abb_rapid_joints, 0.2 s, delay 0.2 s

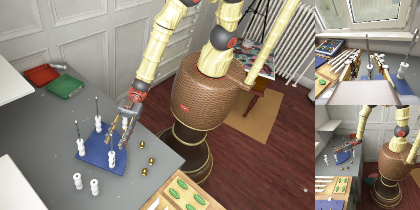R joints 17 12 67 85 -46 -66 15, 684 -4 945, 88 42 -23, 42 -91 -6, 46. Torso joints 249. Base. Camera 994 368 1628, -59 -41 -70, -67 73 14
MoveAbsJ [16.6,12.3,67.1,85.3,-45.9,-65.8,14.7], vmax, fine, tool0;
g_MoveTo 46.2;
Set_torso [249.3];
Set_base [0.0,0.0,0.0];

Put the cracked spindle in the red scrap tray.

MoveAbsJ [10.7,7.4,68.5,90.6,-29.1,-57.9,10.1], vmax, fine, tool0;
Set_base [0.0,-0.1,0.0];
